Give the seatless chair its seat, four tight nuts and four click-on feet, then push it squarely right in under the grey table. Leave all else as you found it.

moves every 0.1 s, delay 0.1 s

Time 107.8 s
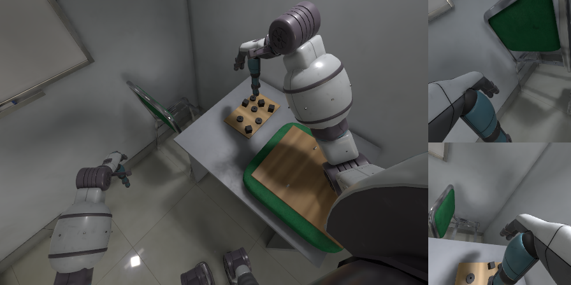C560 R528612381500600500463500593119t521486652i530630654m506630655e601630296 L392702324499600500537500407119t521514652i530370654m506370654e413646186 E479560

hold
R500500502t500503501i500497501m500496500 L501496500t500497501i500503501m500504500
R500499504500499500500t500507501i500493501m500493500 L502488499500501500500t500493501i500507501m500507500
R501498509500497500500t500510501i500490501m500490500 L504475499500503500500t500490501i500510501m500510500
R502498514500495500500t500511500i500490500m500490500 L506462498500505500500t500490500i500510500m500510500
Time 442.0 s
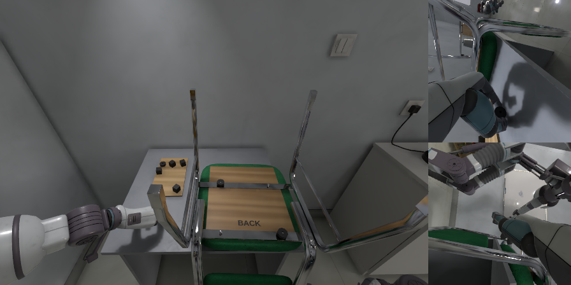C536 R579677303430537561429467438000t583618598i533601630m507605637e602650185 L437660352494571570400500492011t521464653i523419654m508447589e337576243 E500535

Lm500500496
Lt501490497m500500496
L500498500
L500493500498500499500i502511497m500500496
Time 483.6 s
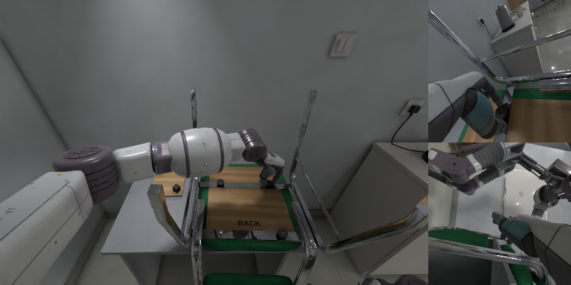C536 R579677303430537561429467438000t583618598i533601630m507605637e602650185 L555641376500600500417500445018t519469654i525416655m509444587e426577323 E500535

Lt503482496i501518496
Lt499483496i503517495
Lt498483496i503517495
Lt498483496i504517495
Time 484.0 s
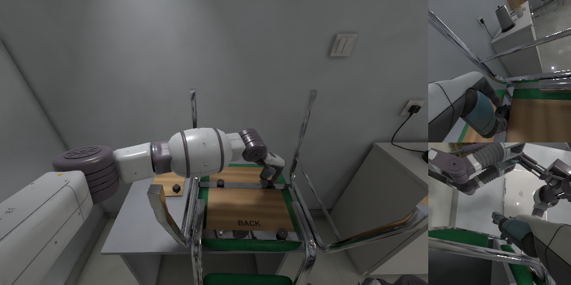C536 R579677303430537561429467438000t583618598i533601630m507605637e602650185 L555641376500600500417500445012t520465653i525421655m509444587e426577323 E500535

Lt498482496i504517495
Lt498481496i505518495
Lt498480497i504518495
Lt500479497i503519495
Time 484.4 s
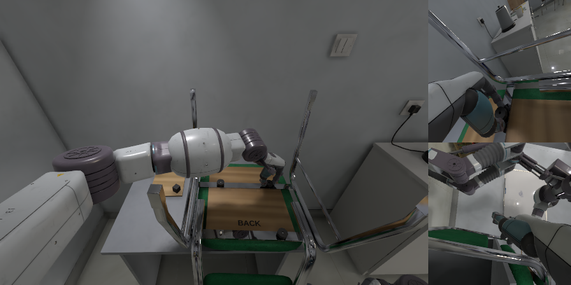C536 R579677303430537561429467438000t583618598i533601630m507605637e602650185 L555641376500600500417500444010t513463653i531423655m509444587e426577323 E500535

Lt502479497i501519495
Lt504479497i499519494
Lt496496500i502503500
Lt495499500i503500500
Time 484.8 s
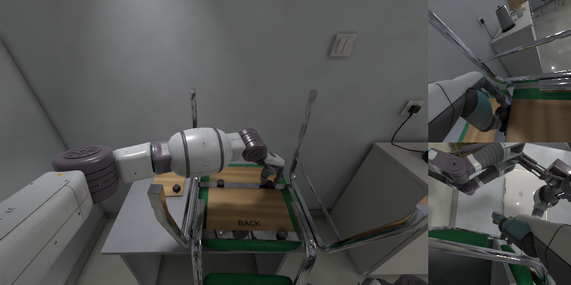C536 R579677303430537561429467438000t583618598i533601630m507605637e602650185 L555641376500600500417500444002t506458653i540428655m509444587e426577323 E500535

Lt495501500i503499500
Lt500503499i501497499
Lt507508500i494492500
Lt515510500i487490500
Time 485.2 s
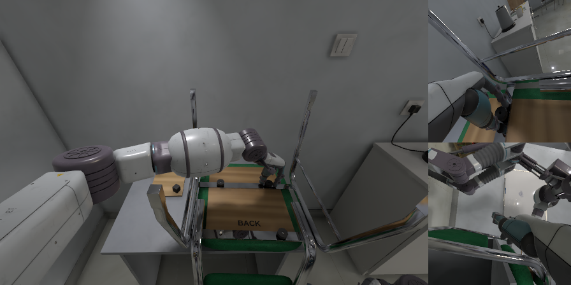C536 R579677303430537561429467438000t583618598i533601630m507605637e602650185 L555641376500600500417500445004t502459653i542425655m509444587e426577323 E500535

Lt517509500i484492500
Lt512502499i488499499
Lt507493498i495508498
Lt503484497i500516497
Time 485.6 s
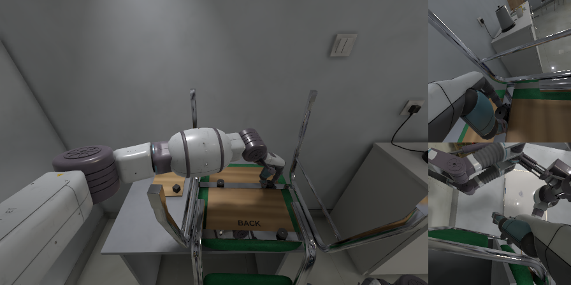C536 R579677303430537561429467438000t583618598i533601630m507605637e602650185 L555641376500600500417500445016t520467653i524418654m509444587e426577323 E500535

Lt503482496i502517496
Lt499483497i503517496
Lt498483496i503517495
Lt497482496i504517495
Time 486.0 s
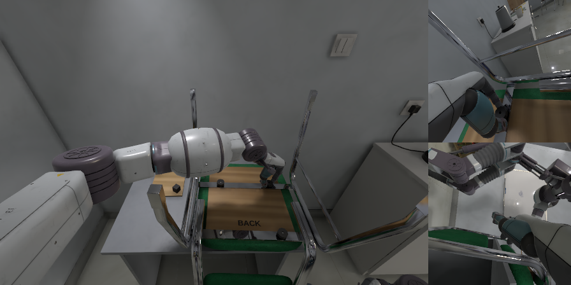C536 R579677303430537561429467438000t583618598i533601630m507605637e602650185 L555641376500600500417500445012t521465653i524420655m509444587e426577323 E500535

Lt497481496i504518495
Lt498480496i505519495
Lt499479496i504519494
Lt500478497i502520495
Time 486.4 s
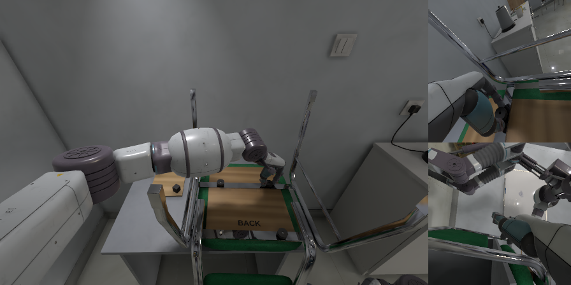C536 R579677303430537561429467438000t583618598i533601630m507605637e602650185 L555641376500600500417500444010t513463653i532422655m509444587e426577323 E500535

Lt502478497i499520494
hold
Lt496497499i503502499
Lt496500500i505499500
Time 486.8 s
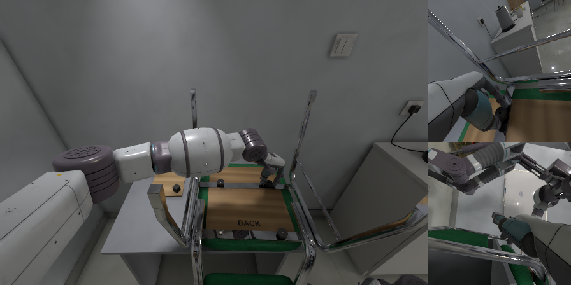C536 R579677303430537561429467438000t583618598i533601630m507605637e602650185 L555641376500600500417500444003t505459653i539427655m509444587e426577323 E500535

Lt498502500i503498500
Lt504506500i497494500
Lt512509500i489491500
Lt516509500i484492500
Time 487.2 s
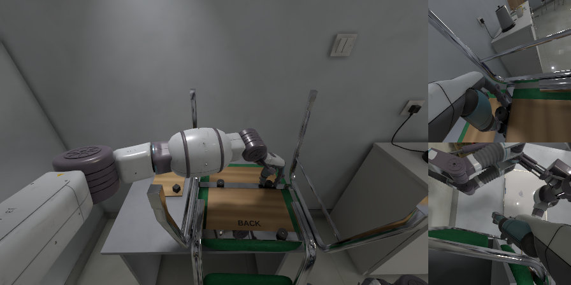C536 R579677303430537561429467438000t583618598i533601630m507605637e602650185 L555641376500600500417500444008t505462653i540423655m509444587e426577323 E500535

Lt514505500i486496500
Lt508497499i492504499
Lt504487497i498513497
Lt503482496i501518496
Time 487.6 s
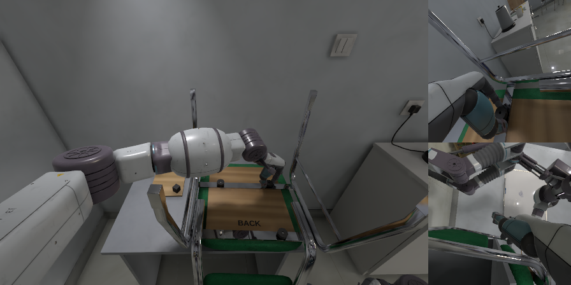C536 R579677303430537561429467438000t583618598i533601630m507605637e602650185 L555641376500600500417500445016t520467653i524418655m509444587e426577323 E500535

Lt500482496i503518495
Lt499482496
Lt498482496i504518495
Lt498481496i505518495
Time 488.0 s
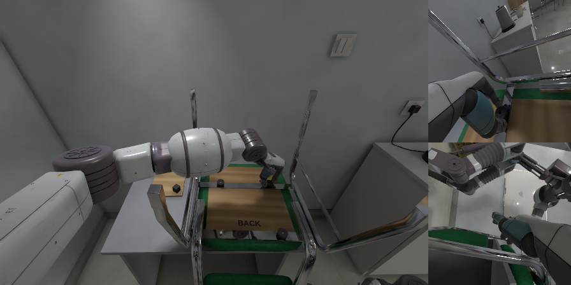C536 R579677303430537561429467438000t583618598i533601630m507605637e602650185 L555641376500600500417500445013t519466653i525420655m509444587e426577323 E500535

Lt498480496i505519495
Lt499478496i504520494
Lt501478497i502520495
Lt503478497i500520494
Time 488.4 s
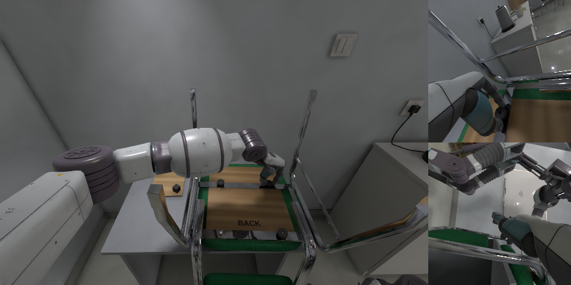C536 R579677303430537561429467438000t583618598i533601630m507605637e602650185 L555641376500600500417500444008t509462653i534423655m509444587e426577323 E500535

Li498519494
Lt498497500i503503499
Lt497501501i505500500
Lt497502500i504498500
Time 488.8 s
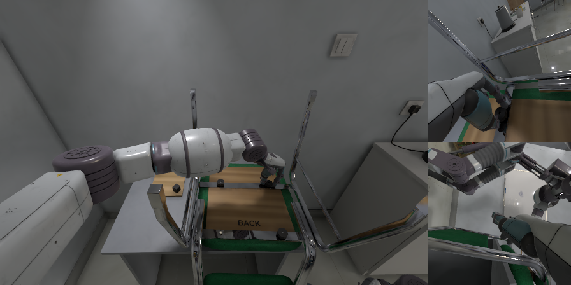C536 R579677303430537561429467438000t583618598i533601630m507605637e602650185 L555641376500600500417500444001t504458653i540428655m509444587e426577323 E500535

Lt501504500i500495500
Lt508508500i492492500
Lt515510500i485491500
Lt516508500i484493500
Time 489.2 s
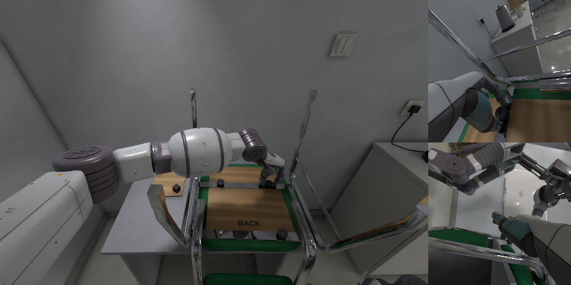C536 R579677303430537561429467438000t583618598i533601630m507605637e602650185 L555641376500600500417500445010t507463654i537421655m509444587e426577323 E500535

Lt511501499i490500499
Lt507491498i497509498
Lt504483497i501517497
Lt499482496i502518496
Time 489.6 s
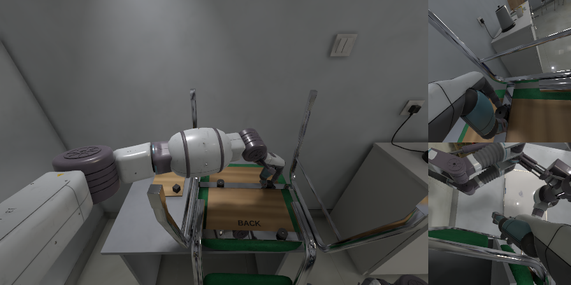C536 R579677303430537561429467438000t583618598i533601630m507605637e602650185 L555641376500600500417500445015t521467653i524419654m509444587e426577323 E500535

hold
L500501500t498482496i504517495
Lt499482496i505517495
Lt499480496i505518495
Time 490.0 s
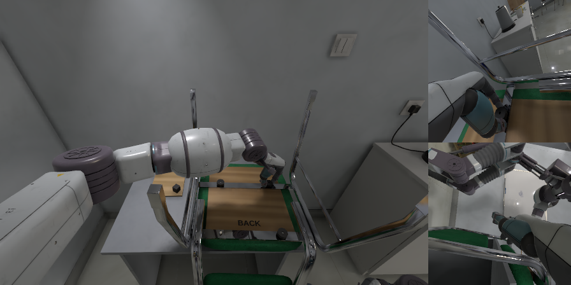C536 R579677303430537561429467438000t583618598i533601630m507605637e602650185 L555641376500600500417500444012t518465653i525421655m509444587e426577323 E500535

Lt499480496i504518494
Lt500479497i503519495
Lt502479497i501519495
Lt504480497i499518495
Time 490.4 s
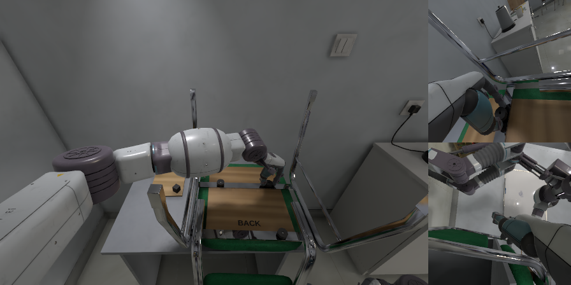C536 R579677303430537561429467438000t583618598i533601630m507605637e602650185 L555641376500600500417500444005t509460653i536425655m509444587e426577323 E500535

Lt497496500i503503500
Lt496499500i503500500
Lt496501500i504498500
Lt498503500i501497500
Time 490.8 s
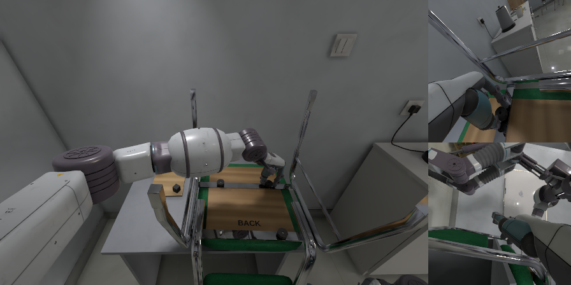C536 R579677303430537561429467438000t583618598i533601630m507605637e602650185 L555641377500600500417500444002t503458653i541427655m509444587e426577323 E500535

Lt505507500i495493500
Lt513510500i488491500
Lt517509500i484492500
Lt513504499i487497499
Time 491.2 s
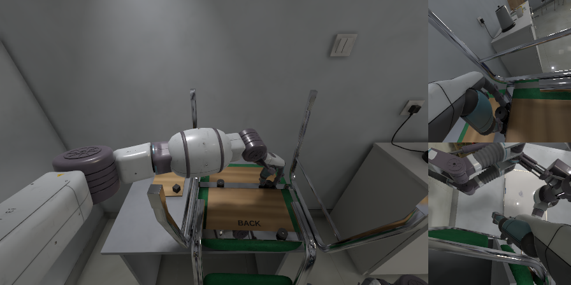C536 R579677303430537561429467438000t583618598i533601630m507605637e602650185 L554641376500600500417500445014t511465654i534419655m509444587e426577323 E500535

Lt508495498i494506498
Lt504486497i499514497
Lt503482497i502517496
Lt499483497i503517496
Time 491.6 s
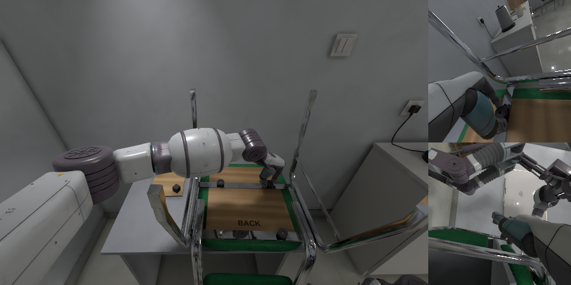C536 R579677303430537561429467438000t583618598i533601630m507605637e602650185 L555642376500600500417500445013t521465653i524420654m509444587e426577323 E500535

Lt498483496
Lt498482496i504517495
Lt498482496i504518495
Lt498480496i504518494
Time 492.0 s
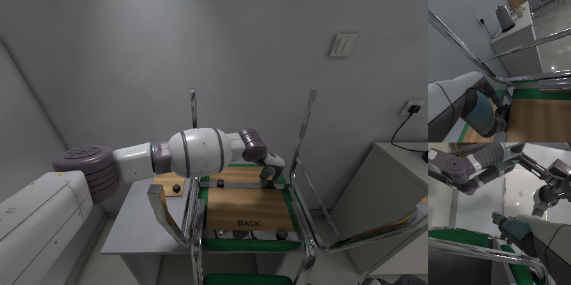C536 R579677303430537561429467438000t583618598i533601630m507605637e602650185 L555641376500600500417500444011t517464653i527421655m509444587e426577323 E500535

Lt499479496i504519494
Lt500479497i502519495
Lt502479497i500520495
Lt504480497
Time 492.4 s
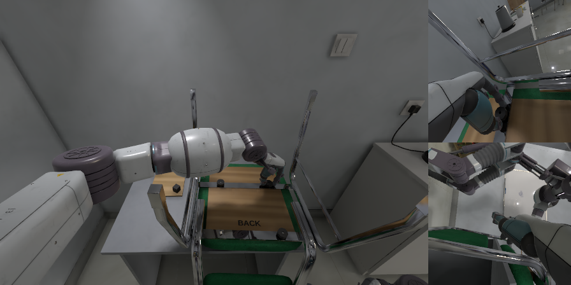C536 R579677303430537561429467438000t583618598i533601630m507605637e602650185 L555641376500600500417500444005t508460653i537425655m509444587e426577323 E500535

Lt496497500i503503500
Lt495500500i504500499
Lt497501500i503498499
Lt502505500i498495500
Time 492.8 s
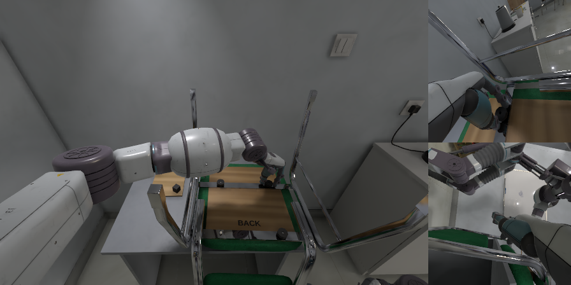C536 R579677303430537561429467438000t583618598i533601630m507605637e602650185 L555641377500600500417500444002t502458653i542427655m509444587e426577323 E500535

Lt510509500i491491500
Lt516510500i485491500
Lt516507500i485494500
Lt510499499i491502499
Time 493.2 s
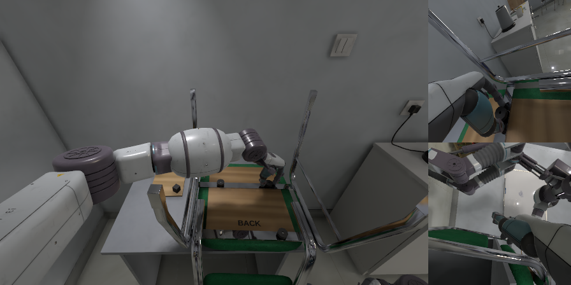C536 R579677303430537561429467438000t583618598i533601630m507605637e602650185 L555641376500600500417500445016t515467654i530417655m509444587e426577323 E500535

Lt505489498i497511498
Lt503482496i501517496
Lt499482496i502518496
Lt498483496i503517496
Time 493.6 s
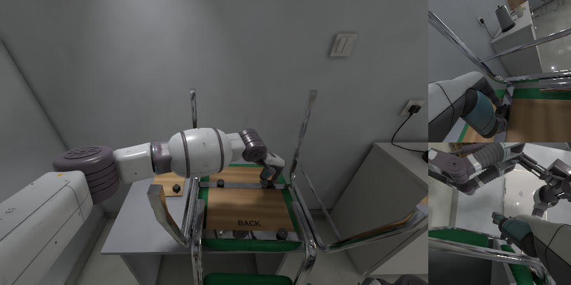C536 R579677303430537561429467438000t583618598i533601630m507605637e602650185 L555642376500600500417500445013t521465653i524420655m509444587e426577323 E500535

Lt498482496i504518495
Lt497481496i505518495
Lt497480496i505518495
Lt498479496i505519494
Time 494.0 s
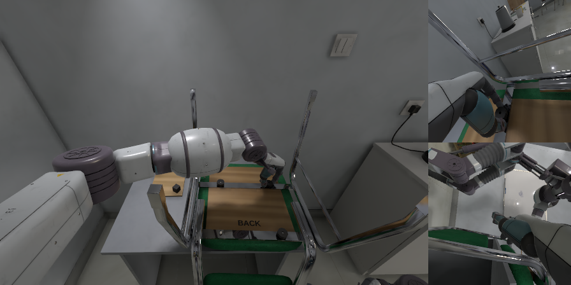C536 R579677303430537561429467438000t583618598i533601630m507605637e602650185 L555641376500600500417500444012t516465654i528421655m509444587e426577323 E500535

Lt499478496i503520494
Lt501478496i501520494
Lt504479497i498520494
Lt497496500i502504500
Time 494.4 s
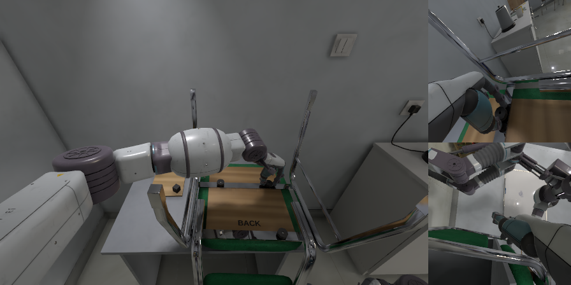C536 R579677303430537561429467438000t583618598i533601630m507605637e602650185 L555641376500600500417500444004t506459653i538426655m509444587e426577323 E500535

Lt497499500i503500500
Lt497501500i504498500
Lt500503500i501497499
Lt507508500i494493500
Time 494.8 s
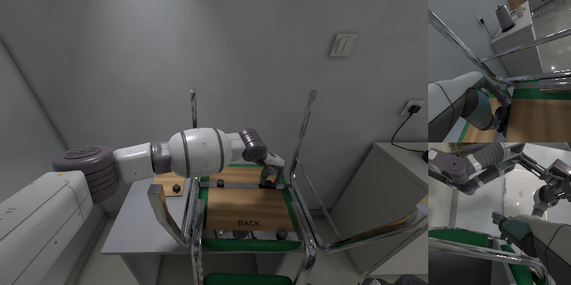C536 R579677303430537561429467438000t583618598i533601630m507605637e602650185 L554641377500600500417500444003t502458653i543426655m509444587e426577323 E500535

Lt514510500i486491500
Lt517508500i484492500
Lt512502500i488498500
Lt507493499i495508499
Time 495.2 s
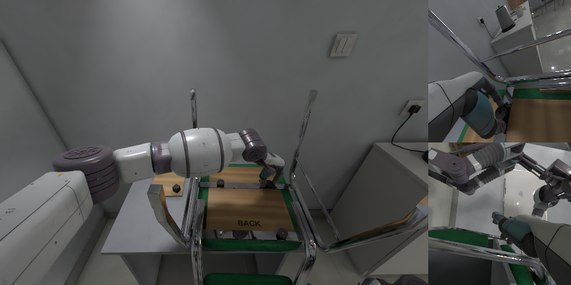C536 R579677303430537561429467438000t583618598i533601630m507605637e602650185 L555641377500600500417500445017t518468653i527417655m509444587e426577323 E500535

Lt503484497i499516497
Lt503481496i502518496
Lt499482496i503517495
Lt498482496i504517495
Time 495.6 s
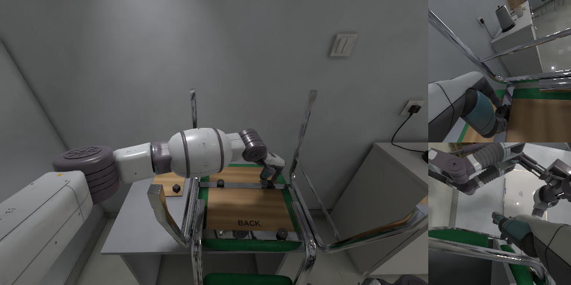C536 R579677303430537561429467438000t583618598i533601630m507605637e602650185 L554641376500600500417500444013t521466653i524420655m509444587e426577323 E500535

Lt497482496i504518495
Lt498481496i504518495
Lt499480496i504518495
Lt501479496i504519494
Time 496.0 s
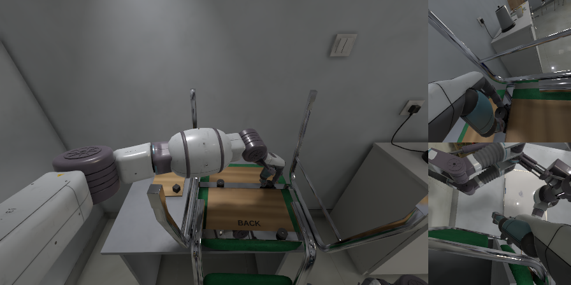C536 R579677303430537561429467438000t583618598i533601630m507605637e602650185 L555641376500600500417500444010t513464653i529422655m509444587e426577323 E500535

Lt502479497
Lt503479497i500519494
hold
Lt496498500i504502500
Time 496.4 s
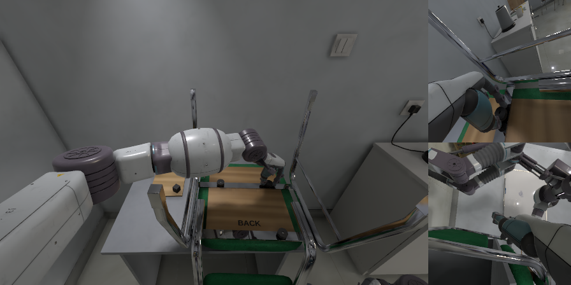C536 R579677303430537561429467438000t583618598i533601630m507605637e602650185 L555641376500600500417500444001t506457653i538427655m509444587e426577323 E500535

Lt495502500i504499500
Lt497503500i503497500
Lt503507500i497493500
Lt511510500i489491500
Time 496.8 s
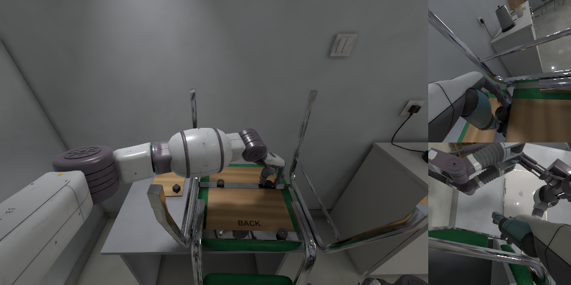C536 R579677303430537561429467438000t583618598i533601630m507605637e602650185 L554641377500600500417500444004t502459653i542426655m509444587e426577323 E500535

Lt517509500i484491500
Lt515505500i486496500
Lt509497499i492504499
Lt504488498i498513498
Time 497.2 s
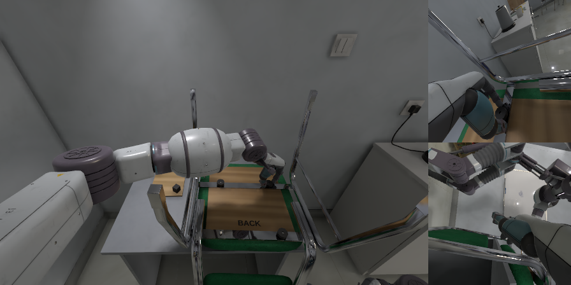C536 R579677303430537561429467438000t583618598i533601630m507605637e602650185 L555641377500600500417500445017t520468653i525417655m509444587e426577323 E500535

Lt503482496i502517496
Lt499483496i503517496
Lt498483496
Li504517495
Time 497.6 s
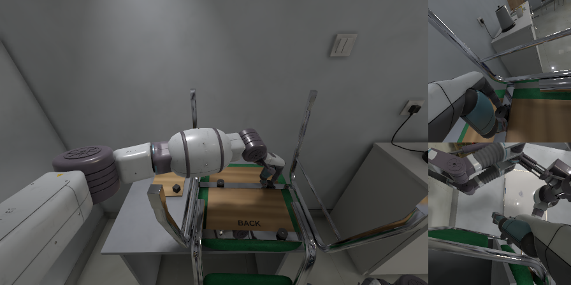C536 R579677303430537561429467438000t583618598i533601630m507605637e602650185 L555641376500600500417500445012t520465653i524421655m509444587e426577323 E500535

Lt498482496i505517495
Lt498480496i505518494
Lt498479497i503519495
Lt500479497i502519495
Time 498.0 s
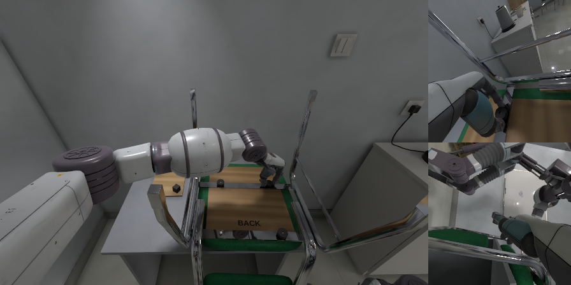C536 R579677303430537561429467438000t583618598i533601630m507605637e602650185 L555641376500600500417500444009t513463653i532422655m509444587e426577323 E500535

Lt502479497i501519495
Lt504479497i499519494
Lt497497500i503503500
Lt495500500i503500500
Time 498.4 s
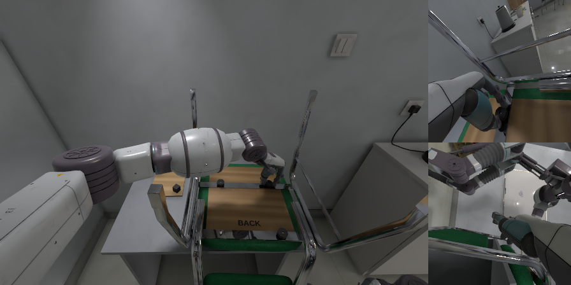C536 R579677303430537561429467438000t583618598i533601630m507605637e602650185 L555641376500600500417500444001t506458653i540427655m509444587e426577323 E500535

Lt496501500i503499500
Lt500504499i499496499
Lt508508500i492492500
Lt516510500i486490500
